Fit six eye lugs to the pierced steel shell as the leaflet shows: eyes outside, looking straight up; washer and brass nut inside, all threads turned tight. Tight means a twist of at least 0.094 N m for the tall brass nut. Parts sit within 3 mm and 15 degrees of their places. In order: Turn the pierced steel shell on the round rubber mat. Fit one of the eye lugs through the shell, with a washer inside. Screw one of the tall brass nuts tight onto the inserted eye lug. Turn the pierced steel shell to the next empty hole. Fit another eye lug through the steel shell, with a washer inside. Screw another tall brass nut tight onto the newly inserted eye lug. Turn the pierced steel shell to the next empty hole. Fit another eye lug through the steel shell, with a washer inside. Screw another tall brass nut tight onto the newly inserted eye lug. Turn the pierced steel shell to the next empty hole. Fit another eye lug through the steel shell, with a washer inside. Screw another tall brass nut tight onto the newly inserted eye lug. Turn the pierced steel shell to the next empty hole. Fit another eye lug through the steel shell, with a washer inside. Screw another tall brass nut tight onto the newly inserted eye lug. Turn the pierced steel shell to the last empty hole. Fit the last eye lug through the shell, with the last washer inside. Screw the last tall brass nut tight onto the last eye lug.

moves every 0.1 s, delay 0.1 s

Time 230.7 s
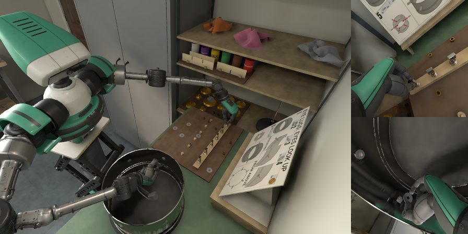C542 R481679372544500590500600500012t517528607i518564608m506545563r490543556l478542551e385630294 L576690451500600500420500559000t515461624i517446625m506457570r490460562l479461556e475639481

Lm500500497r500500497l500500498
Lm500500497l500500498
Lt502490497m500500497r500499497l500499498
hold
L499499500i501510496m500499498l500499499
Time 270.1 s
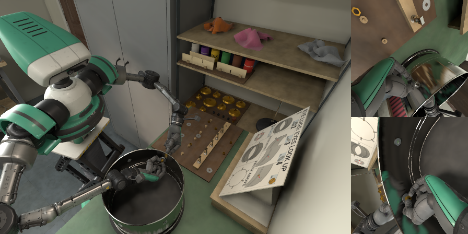C542 R485679377546500589552581473002t518533607i518557608m506545563r490543556l478542550e383637294 L494679387454500411480402510000t515461624i516447625m507455562r490458556l478458551e463656503

hold
hold
R499500500t499506497i501493497
hold
Lt503488496i503513494r500499499
hold
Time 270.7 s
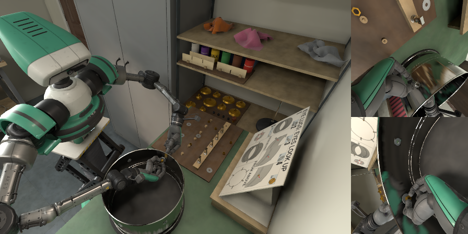C542 R485680377546500589552581473002t518534607i518557609m506545563r490543556l478542550e383637294 L494679387454500411480402510000t515461624i516447625m507455562r490458556l478458551e463656503

hold
hold
L499500500507500513500
R500499501 L499500500513500526500
R500500502 L500499500517500532500
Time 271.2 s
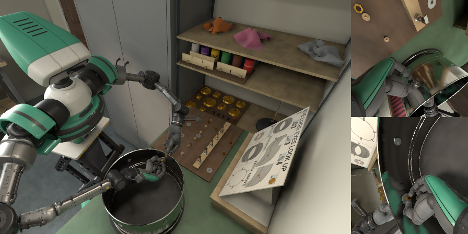C542 R485680377546500589552581473002t517534607i518557609m506545563r490543556l478542550e383637294 L493679387454500411492400504000t516461624i519447625m507455562r490457556l478458551e464655502

R501500502 L500499500518501532500
L499499500518501532500
R500499501 L499499500516501530500
L499499500510500519500
hold
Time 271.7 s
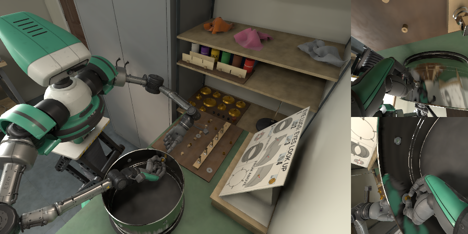C542 R485680377546500589552581473002t517534607i518557609m506545563r490543556l478542550e384637294 L493679387454500411545414477000t516461624i519447625m507455562r490457556l478458551e470653488

L500499500500500501500
Lt503487496
hold
Rt501504498i501495497 L499500500500500500500
Rt500501499i500498499
